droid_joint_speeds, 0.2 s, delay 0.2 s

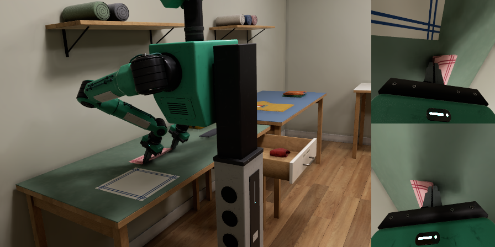R joints 36 69 -80 122 19 -55 -15, 456 -333 826, 49 0 -87, -87 0 -49, 2. L joints 79 -6 -127 98 43 -73 36, 456 -102 824, 50 1 -87, 87 0 50, 2. Torso joints 736. Base. Camera -652 1056 1387, 57 -79 -24, -82 -58 -6

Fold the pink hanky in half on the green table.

[0.00, 0.01, 0.00, 0.01, 0.00, 0.00, 0.00, 0.96, 0.02, -0.01, -0.01, 0.01, 0.01, 0.01, 0.01, 0.95, -0.003, 0.000, 0.000, 0.00]
